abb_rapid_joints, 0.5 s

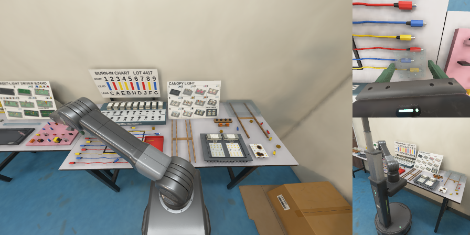R joints -64 75 32 0 73 56, 445 630 23, 0 0 -100, -13 99 0, 91. Torso joints 465. Base. Head 0 45. Camera -87 4 709, 71 0 -71, 0 -100 0
MoveAbsJ [-63.6,75.4,31.6,0.1,73.0,56.1], vmax, fine, tool0;
g_MoveTo 90.5;
Set_torso [465.0];
Set_base [0.0,0.0,0.0];
Set_head [-0.1,44.9];

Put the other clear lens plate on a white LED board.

MoveAbsJ [-63.5,75.5,31.4,0.1,73.2,56.0], vmax, fine, tool0;
g_MoveTo 73.6;
